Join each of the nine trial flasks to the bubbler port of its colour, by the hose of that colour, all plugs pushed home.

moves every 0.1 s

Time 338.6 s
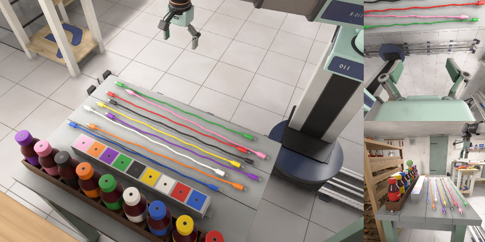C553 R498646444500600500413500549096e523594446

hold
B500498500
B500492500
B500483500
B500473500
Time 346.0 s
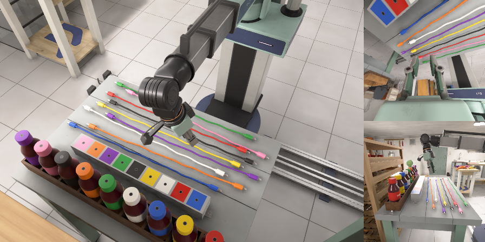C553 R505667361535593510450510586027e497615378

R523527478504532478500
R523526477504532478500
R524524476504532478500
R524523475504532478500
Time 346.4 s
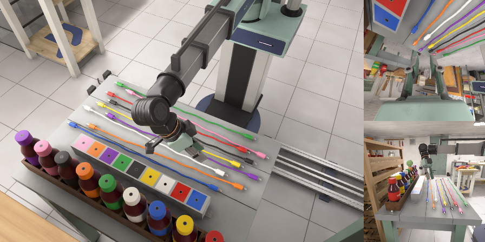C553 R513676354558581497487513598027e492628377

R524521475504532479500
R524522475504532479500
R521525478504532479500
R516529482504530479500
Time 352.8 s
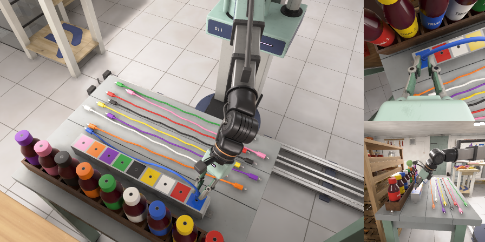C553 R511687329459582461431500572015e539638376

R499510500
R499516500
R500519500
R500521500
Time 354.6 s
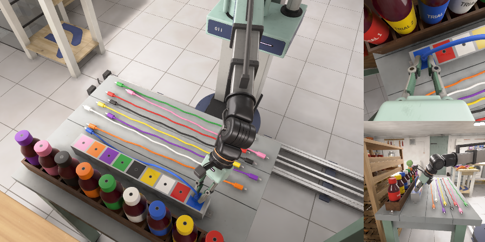C553 R511694330458582460431500572015e539644377

hold
R500498500500500500512
hold
hold
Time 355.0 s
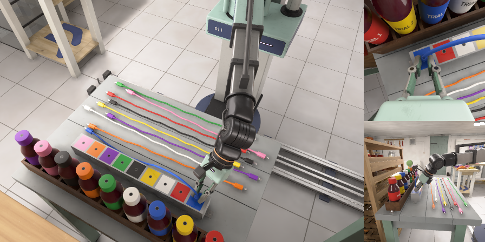C553 R511693329458582461431500572019e539644376

R501500500
R501501501
R506498505
R511492512501499500500
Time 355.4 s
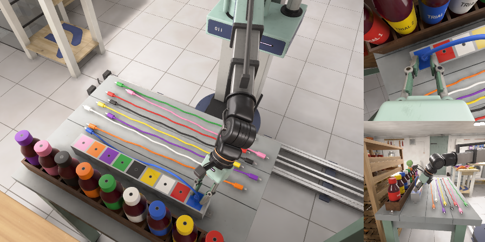C553 R512693330458582461431500572027e540644376

R519483523504497500500
R522475533508493501500
R511465542516487503500
R494457546522481504500
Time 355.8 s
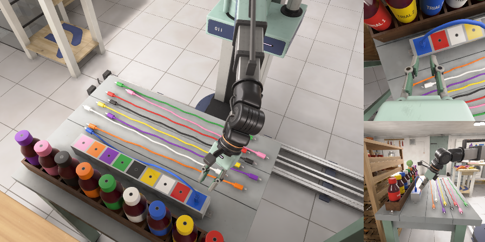C553 R518686339460585465426493567027e544636384

R474453547527478504500
R461454546529476504500
R450462545530476505500
R443472544530475505500
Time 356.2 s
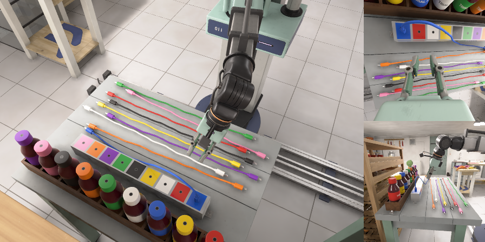C553 R508671354463591482413473541027e535621389

R436486542530475505500
R432498539530475505500
R429508536530476505500
R428514535530476505500
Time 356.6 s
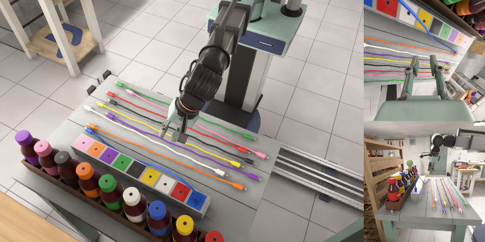C553 R486668368460592502408460503027e518618390

R428516534530476505500
R429516534530476505500
R429516533530475506500
R428516533529475506500
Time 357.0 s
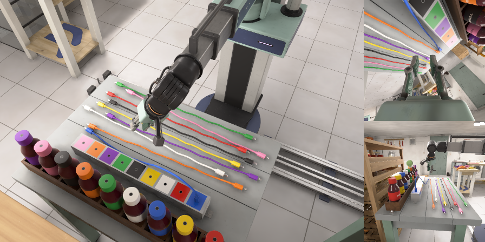C553 R463673379453586520415461465027e501625390

R428517533529475506500
R428516532529475505500
R428516532530475505500
R428516531530475506500
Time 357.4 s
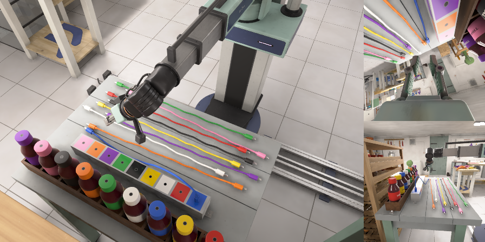C553 R440678390441575531431474432027e487635393

R429519531529476506500
R433522528527478506500
R449534518521483504500
R467544507514488503500
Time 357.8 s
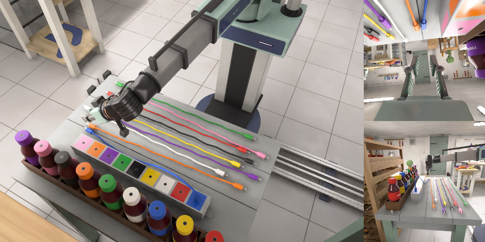C553 R418685399429561536452495412027e474648398

R484545499
R494537497
R499522498
hold
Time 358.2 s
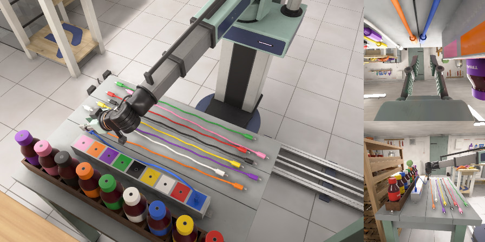C553 R414698399426557536457500410027e471661398

R500503500
hold
hold
R507503501500500500487
R515506503500501500500
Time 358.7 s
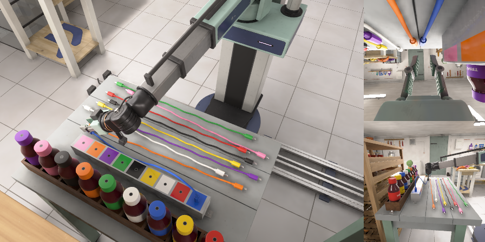C553 R414699399426557535457500410027e472661398

R525510505500502500500
R528513506500503500500
R524516505
R515518503
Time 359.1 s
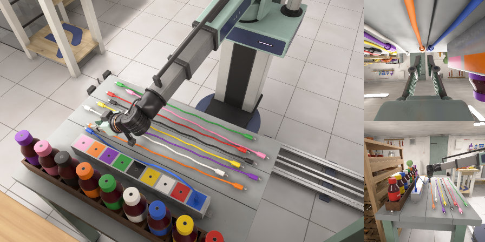C553 R422703401427557537455500411014e479665399

R507519501
R502518500
R501512500
hold
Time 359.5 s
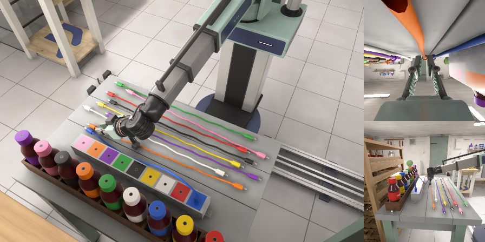C553 R424709401427557537454500411014e480670399

hold
R500500500500500500492
hold
hold
